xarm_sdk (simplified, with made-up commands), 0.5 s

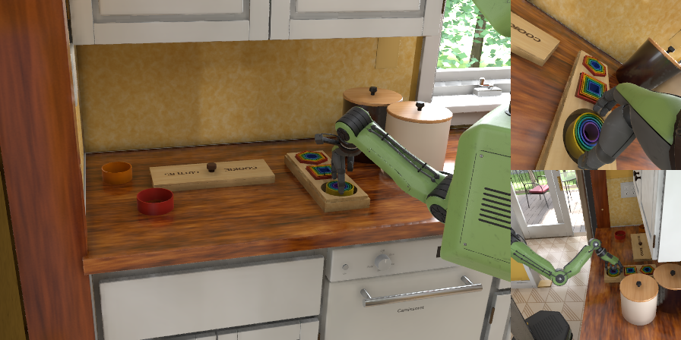R 559 -441 54, -3 -2 -100, 56 -83 0, 76, tips 15 1 124, 24 92 125, 6 92 125, -10 40 63. Base. Camera -109 891 710, 53 -75 -39, -81 -59 2
arm.set_servo_cartesian([558.9, -441.0, 54.1, 179.9, 2.1, 34.3])
arm.set_gripper_position(673)
arm.move_thumb(15.0, 1.2, 124.4)
arm.move_index(24.2, 92.3, 125.3)
arm.move_middle(6.3, 92.3, 125.5)
arm.move_ring(-9.8, 39.9, 63.2)
base.move(0.0, 0.0, 0.0)

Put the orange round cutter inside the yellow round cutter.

arm.set_servo_cartesian([584.6, -442.2, 86.8, 179.8, 1.6, 36.4])
arm.set_gripper_position(677)
arm.move_thumb(15.0, 1.1, 124.3)
arm.move_index(24.2, 92.5, 125.3)
arm.move_middle(6.2, 92.8, 125.5)
arm.move_ring(-9.8, 40.2, 65.8)
base.move(-0.1, 0.0, 0.0)
